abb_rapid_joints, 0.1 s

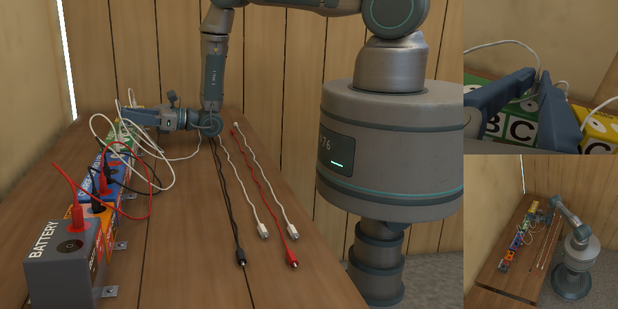R joints 49 77 97 138 95 4, 596 -389 885, 98 -10 16, -10 -100 -1, 11. Torso joints 229. Base. Camera 670 762 1160, -31 -89 -34, -95 33 0
MoveAbsJ [48.6,76.7,97.1,137.7,95.1,4.5], vmax, fine, tool0;
g_MoveTo 11.2;
Set_torso [229.0];
Set_base [0.0,0.0,0.0];

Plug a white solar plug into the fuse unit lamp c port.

MoveAbsJ [48.3,76.1,100.7,137.7,97.4,2.5], vmax, fine, tool0;
g_MoveTo 0.0;
Set_base [0.0,-0.1,0.0];
